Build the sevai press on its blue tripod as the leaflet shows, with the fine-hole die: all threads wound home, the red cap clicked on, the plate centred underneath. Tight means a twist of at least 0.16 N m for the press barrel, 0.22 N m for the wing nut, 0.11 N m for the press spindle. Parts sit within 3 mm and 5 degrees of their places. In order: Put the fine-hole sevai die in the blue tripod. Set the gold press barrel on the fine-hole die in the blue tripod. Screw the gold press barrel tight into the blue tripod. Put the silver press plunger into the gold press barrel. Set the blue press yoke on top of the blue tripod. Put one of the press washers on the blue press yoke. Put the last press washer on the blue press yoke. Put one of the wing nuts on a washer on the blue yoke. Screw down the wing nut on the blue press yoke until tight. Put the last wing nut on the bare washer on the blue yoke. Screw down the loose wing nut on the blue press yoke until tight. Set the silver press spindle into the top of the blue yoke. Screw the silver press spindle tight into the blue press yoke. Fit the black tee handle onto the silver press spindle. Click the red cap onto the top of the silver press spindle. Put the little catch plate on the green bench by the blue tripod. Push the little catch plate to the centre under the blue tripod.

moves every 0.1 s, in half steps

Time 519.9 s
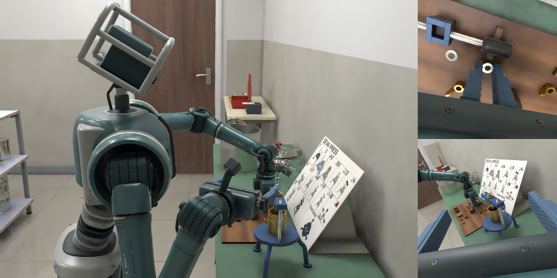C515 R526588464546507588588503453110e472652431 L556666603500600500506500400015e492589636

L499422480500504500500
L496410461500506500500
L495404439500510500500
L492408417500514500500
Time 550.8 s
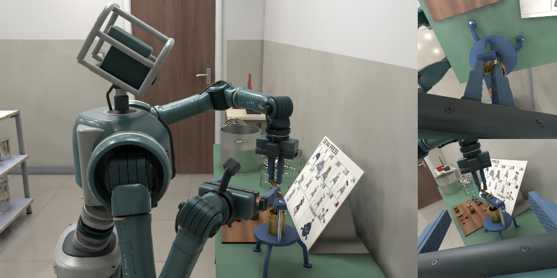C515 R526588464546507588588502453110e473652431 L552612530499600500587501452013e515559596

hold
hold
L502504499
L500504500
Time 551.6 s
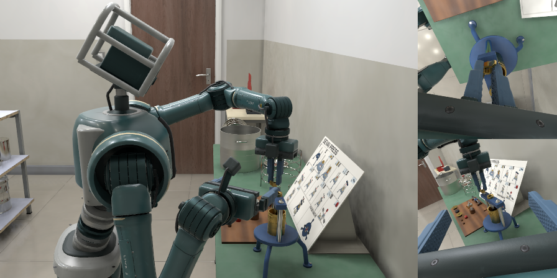C515 R526588464546507588588503453110e473652431 L551613530500600499587500452013e515560596

hold
L500508500
L501506502
L497506500
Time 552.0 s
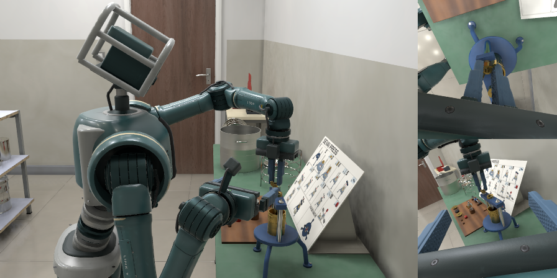C515 R527588464546507588588503453110e473652431 L552613530499600501587501452013e515559595

hold
hold
L497506500
hold
L500508500
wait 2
L500506500
hold
L497506500
L496506501
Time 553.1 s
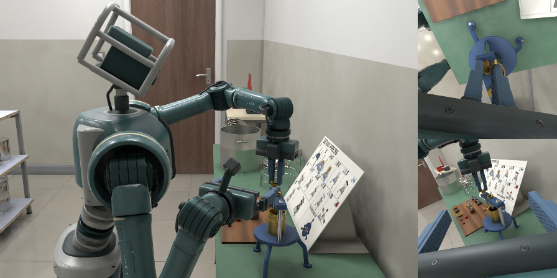C515 R526588464546507588588503453110e473652431 L552613530500600501588500452013e515560595

L493506501
L491506502
L490506503
L490506503500500503500
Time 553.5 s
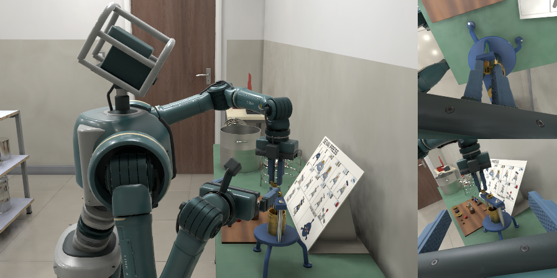C515 R527588464546507588588503453110e473652431 L552613530501600500588499452013e515559596

L493504504
L495506504
L498506501
L501506502
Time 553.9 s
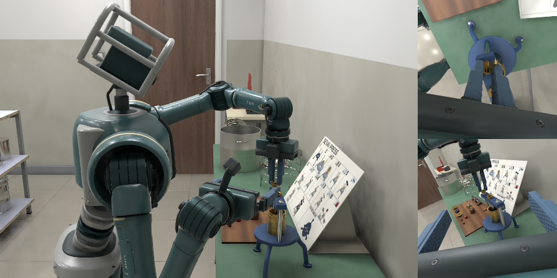C515 R526588464546507588588503453110e473652431 L552613530500600500588500452013e515560596

L503506500
L504506499
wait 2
L503506500
hold
L506506500
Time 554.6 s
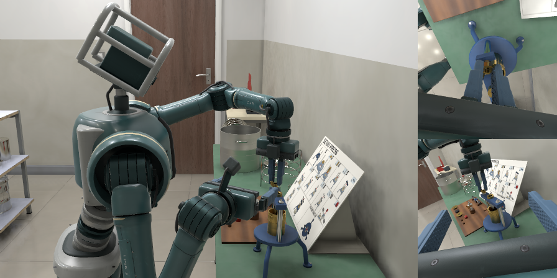C515 R526588464546507588588502453110e473652431 L552613530499600500587501452013e515560595

L507506499
hold
L509506498
L503502500500500500500
hold
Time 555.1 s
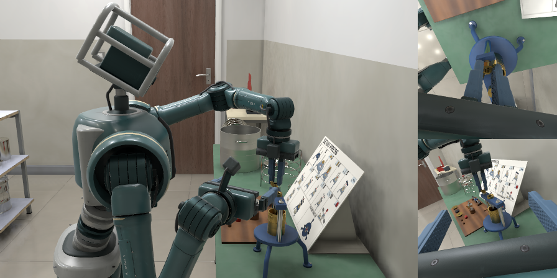C515 R526588464546507588588503453110e473652431 L552613530498600500587502451013e515560595

hold
hold
hold
L503502500500544500500
L503502500497586500500
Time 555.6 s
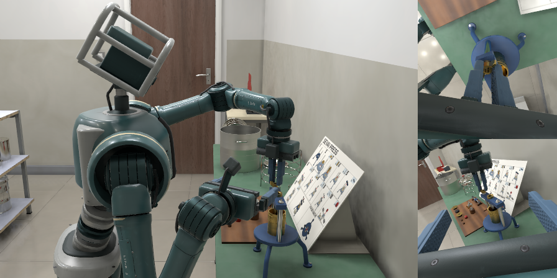C515 R526588464546507588588503453110e473652431 L552613530498600501575502434013e515560595

L503502500497606500500
L503502500497608500500
L501502502499608498500
L501502502499608498500
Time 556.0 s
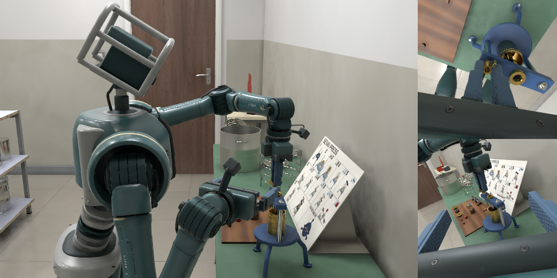C515 R526588464546507588588503453110e473652431 L552613530499600500508500400013e516564595

L501502502497608500500
L500502503498600501500
L500500503498564501500
L501498504500524500500
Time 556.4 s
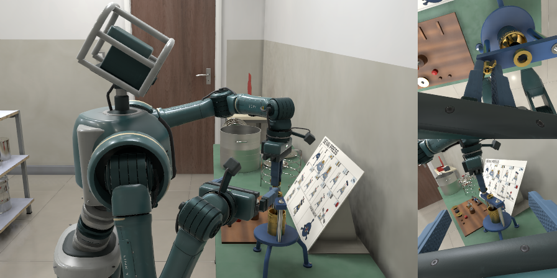C515 R526588464546507588588503453110e473652431 L552613530498600500452499412013e517566595

L501498504500504500500
hold
hold
L501490504500490500500
L500484503502478499500
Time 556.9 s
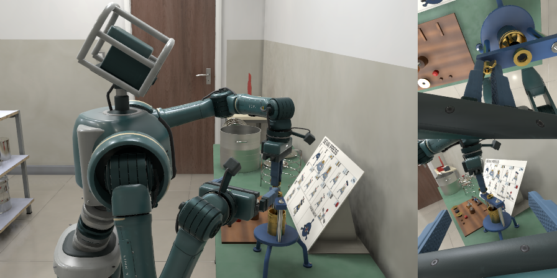C515 R526588464546507588588503453110e473652431 L552613530498600500453499412013e517566595

L498482501502458499500
L497480500502440499500
L496478498502426499500
L496480495502418499500
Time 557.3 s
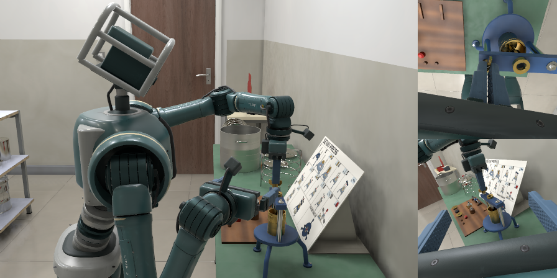C515 R527588464546507588588503453110e473652431 L552612530499600500490500401004e516564595

L495484494502414499500
L494482492499414498500
L491480489499414498500
L491478487499416498500
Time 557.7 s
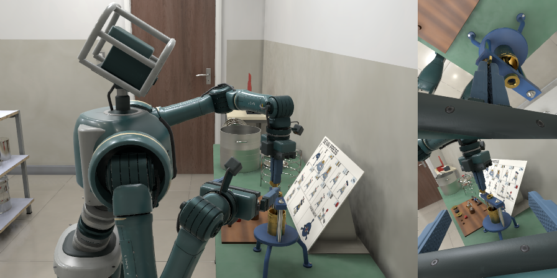C515 R527588464546507588588503453110e473652431 L552612530499600501549501413003e516562595

L490478485499424498500
L489476483497434500500
L494490492500448500500e495482497
L500500500500464500500
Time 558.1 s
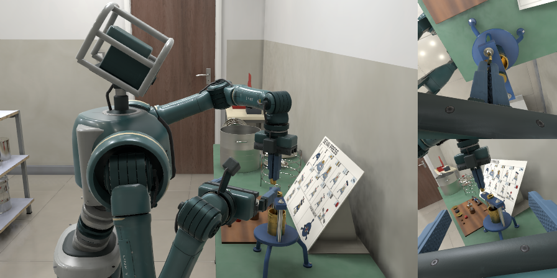C515 R526588464547507588588503453110e472652431 L550608528500600501584500445003e515558594

hold
L500500500500494500500
hold
L500500500500500500500
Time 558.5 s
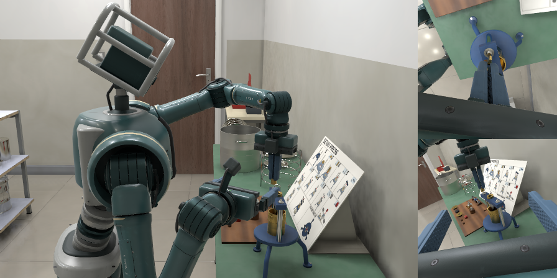C515 R526588464546507588588503453110e473652431 L550609528500600500588500452003e515557594

L500500500
L503502503
L505506506
L505506509
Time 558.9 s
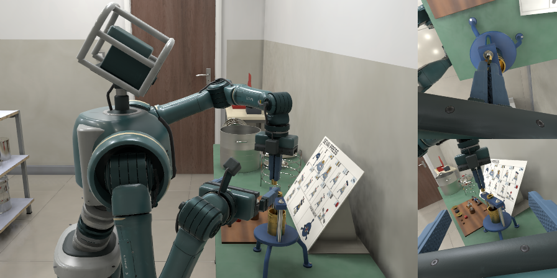C515 R526588464546507588588503453110e473652431 L551609528500600500588500452003e515557594

L504506507
L504508505
L504508505
L503508503
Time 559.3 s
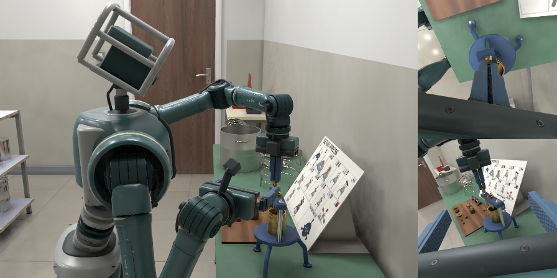C515 R526588464546507588588503453110e473652431 L552611530500600500588500452003e515558595

L501510502
L500512500
L500500500
hold
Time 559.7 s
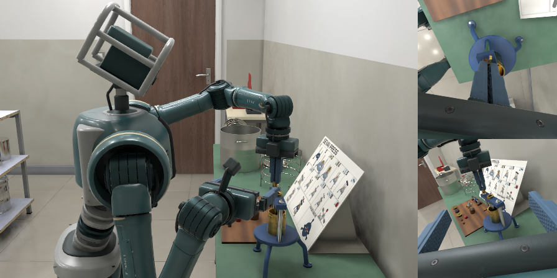C515 R526588464546507588588503453110e473652431 L552612530500600500588500452003e515559595

hold
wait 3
L502500499500508500500
L502500499499544498500
L502500499499582498500
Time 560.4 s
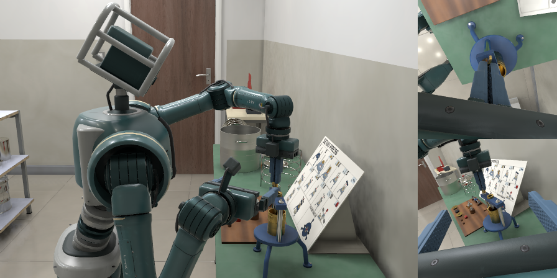C515 R526588464546507588588503453110e473652431 L552612530500600500581500441003e515559595

L502500499500602500500
L502500499500608500500
L500500500500608500500
L500500500499608498500
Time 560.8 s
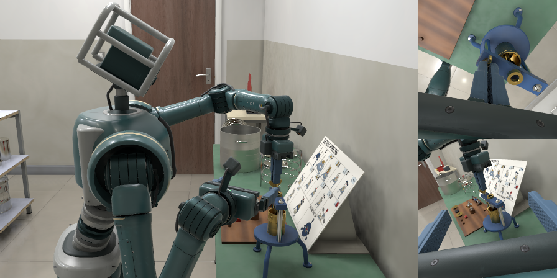C515 R526588464546507588588503453110e473652431 L552612530500600500518500402003e516562595

L500500500500608500500
L500500500500602500500
L500498500500564500500
L500496500500524500500
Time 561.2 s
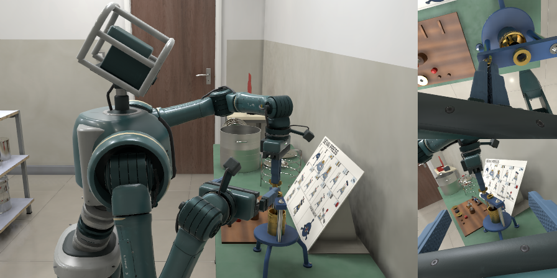C515 R526588464546507588588503453110e473652431 L552612530500600500454500411003e516565596

hold
hold
L500500500
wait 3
L500500500500500500519
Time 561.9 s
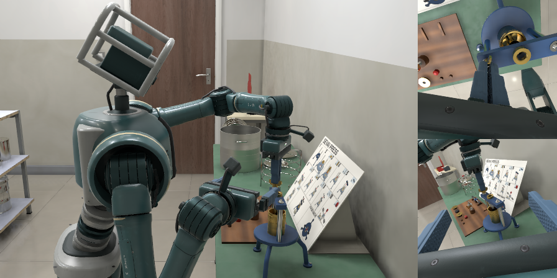C515 R526588464546507588588503453110e473652431 L552612530500600500452500412003e516565596

hold
hold
hold
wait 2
L500492500
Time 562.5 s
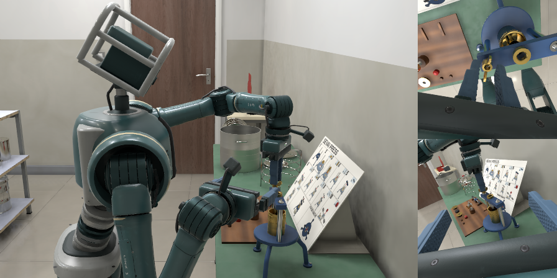C515 R526588464546507588588503453110e473652431 L552612530500600500452500412022e516565596

L500486500
L500484500
L501486502
L505490509
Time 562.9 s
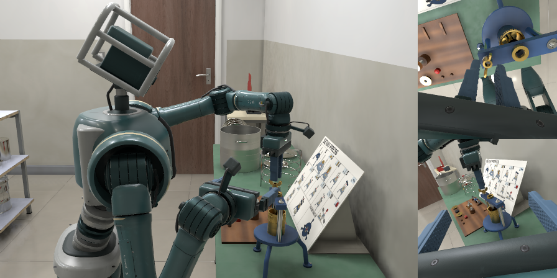C515 R526588464546507588588503453110e473652431 L552609530500600500452500412022e516563595

L510494518500500500478
L513498521
L513504521
L506510513
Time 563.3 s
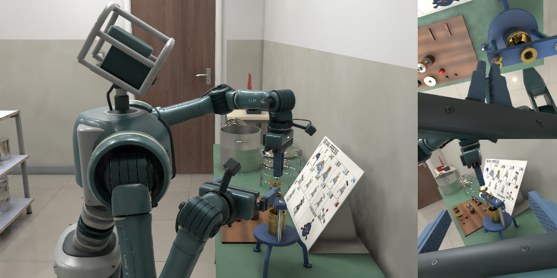C515 R526588464546507588588503453110e473652431 L554608534500600500452500412002e516564597

L502514506
L502514499
L506512495
L512506487
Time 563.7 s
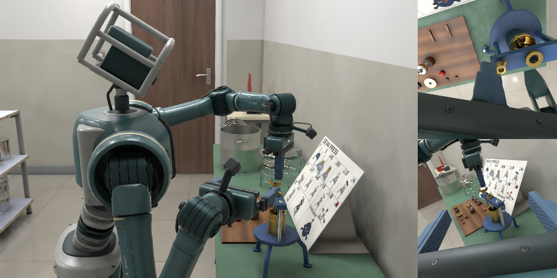C515 R526588464546507588588503453110e473652431 L555611534500600500452500412000e516565598

L515502477
L509500471
L502500469
L491500471
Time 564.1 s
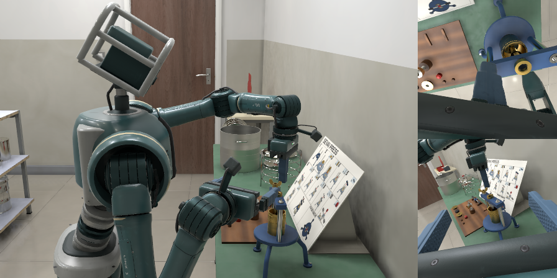C515 R526588464546507588588503453110e473652431 L557611529500600501453501412000e517565592

L482500470
L475500477
L468500488
L467500502
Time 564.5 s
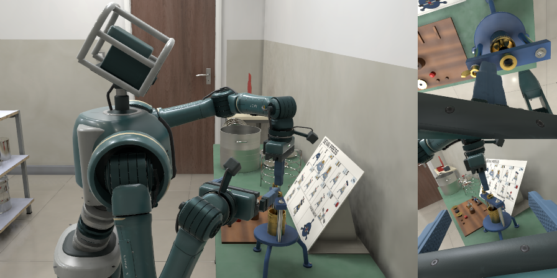C515 R526588464546507588588503453110e473652431 L552611524500600500452501412000e518565591

L469500510
L473500518
L481498527
L492498533
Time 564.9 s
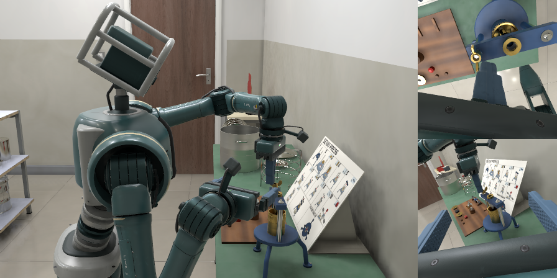C515 R526588464546507588588503453110e473652431 L547611528501600500452500412000e516564596

L502500533
L512502529
L520502530
L528502526
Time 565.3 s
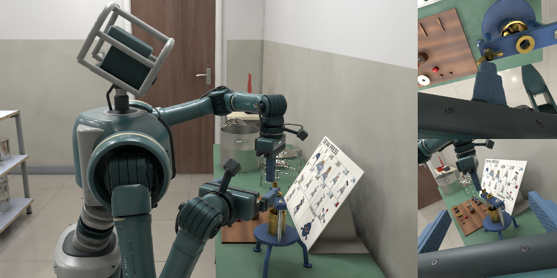C515 R526588464547507588588503453110e473652431 L549611532500600500452500412000e515565600

L533502517
L531500497
L530500485
L526500478
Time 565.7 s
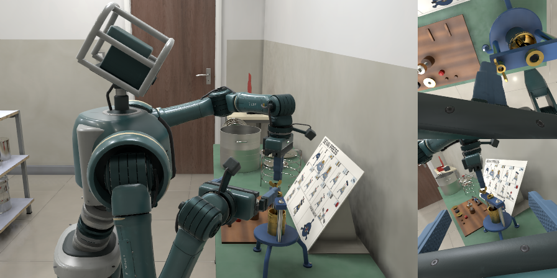C515 R526588464546507588588503453110e473652431 L555611534500600500452500412000e516565597

L517500470
L505500466
L495500467
L485500470
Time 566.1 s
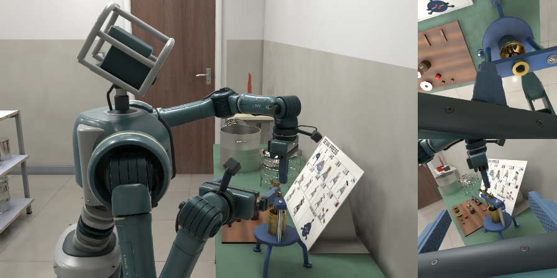C515 R526588464546507588588503453110e473652431 L557612528500600501452501412000e518565591

L476500475
L469500485
L468500496
L470500508
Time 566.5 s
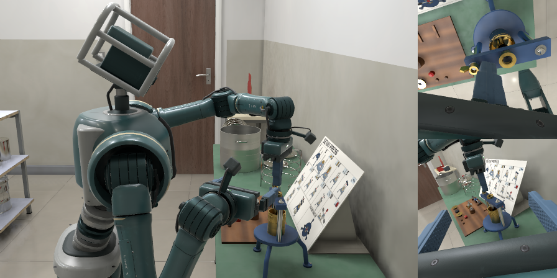C515 R526588464546507588588503453110e473652431 L551612525501600500452501412000e518565591

L472500516
L477500525
L488500532
L500500534
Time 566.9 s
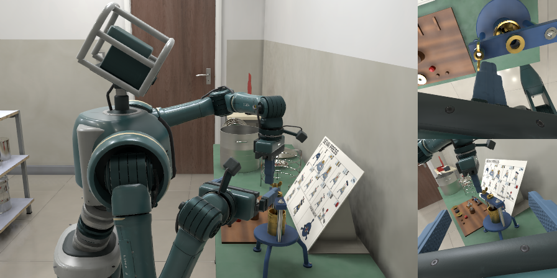C515 R526588464546507588588503453110e473652431 L547612529501600500452500412000e516565597

L508500530
L507500523
hold
hold
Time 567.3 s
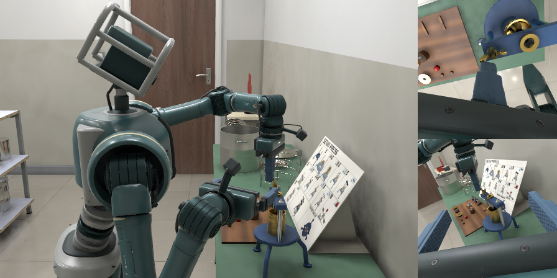C515 R526588464546507588588503453110e473652431 L548612533500600500452500412000e515565600

hold
L512500505
L523500512
L532502510
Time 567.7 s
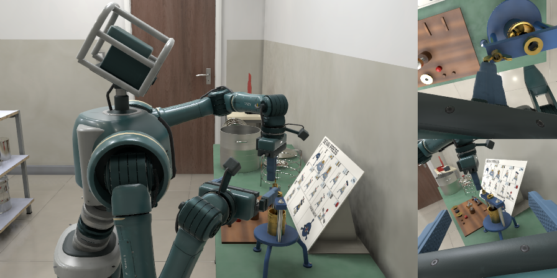C515 R526588464546507588588503453110e473652431 L550612534500600500452500412000e515565600

L533502501
L529500488
L530500482
L521502472
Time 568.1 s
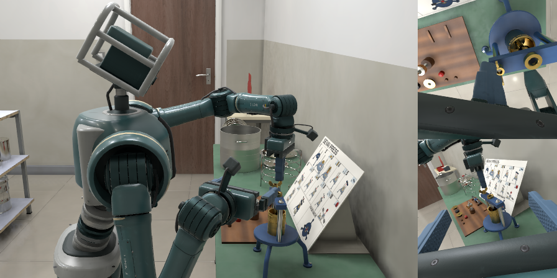C515 R526588464546507588588503453110e473652431 L556612533500600500452500412000e517566596

L510500468
L495500467
L487500469
L478500474
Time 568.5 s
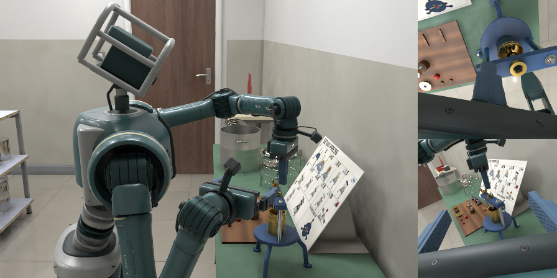C515 R526588464546507588588503453110e473652431 L556612527500600501452501412000e518566591

L472500482
L468500493
L469500503
L472500513
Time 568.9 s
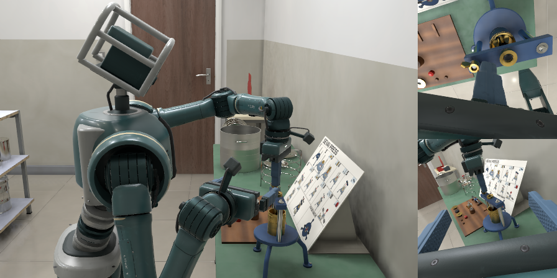C515 R527588464546507588588503453110e473652431 L551612525501600500452501412000e517565592

L473500521
L483500530
L495500534
L506500532
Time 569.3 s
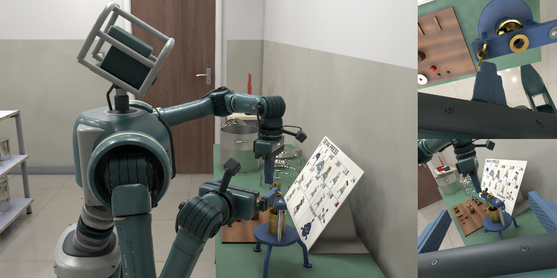C515 R526588464546507588588503453110e473652431 L547612530501600500452500412000e516565598

L515500530
L525502529
L531502521
L534500503
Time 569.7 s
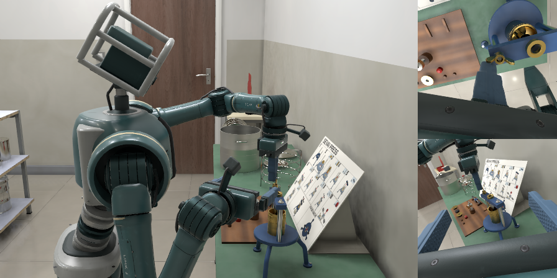C515 R526588464546507588588502453110e473652431 L551612535500600500452500412000e515566600

L532500491
L530500482
L520500475
L510500468
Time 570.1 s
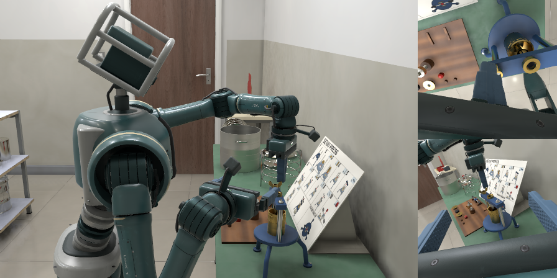C515 R526588464546507588588503453110e473652431 L557612532500600500452500412000e517566595

L501500467
L490500469
L481500472
L473500478
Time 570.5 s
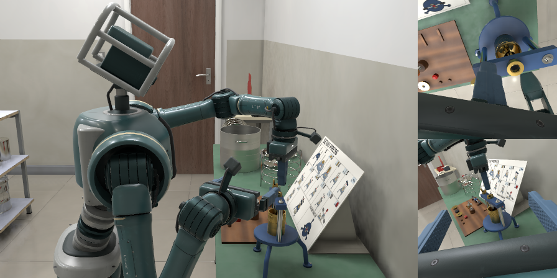C515 R526588464546507588588503453110e473652431 L555612526500600501452501412000e518566591

L470500489
L467500502
L471500512
L474500519
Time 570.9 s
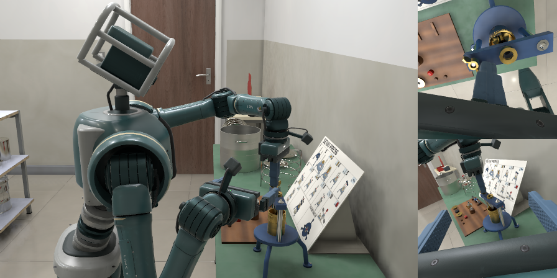C515 R527588464546507588588503453110e473652431 L549612525501600500452500412000e517566593

L480498525
L490494519
L498490507
L502486499
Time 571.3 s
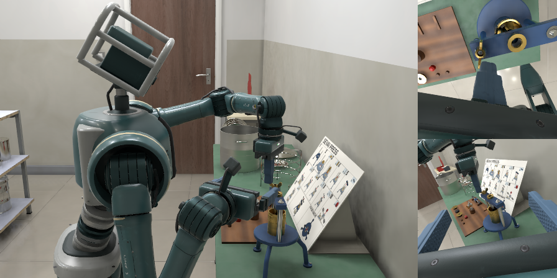C515 R526588464546507588588503453110e473652431 L547611529500600500452500412000e516565597

L502484499500500500526
L510486502
L519490507
L524496506
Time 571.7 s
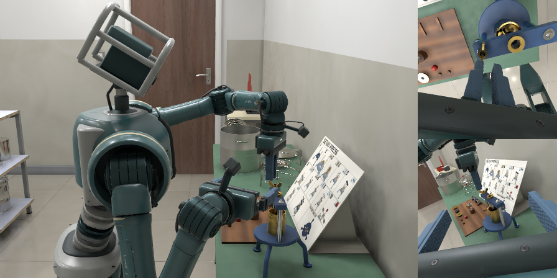C515 R526588464546507588588503453110e473652431 L549608529500600500452500412017e516564596

L522500505
L515502503
L506502500
hold
